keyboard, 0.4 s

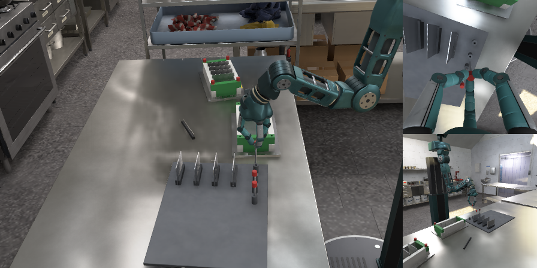R 114 783 1122, -1 100 0, 94 0 -35, 9, tips 0 -11 151, 12 7 151, -12 7 151. Base. Camera 953, -4 55 83, 100 6 0

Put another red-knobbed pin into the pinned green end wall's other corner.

> r14 x9
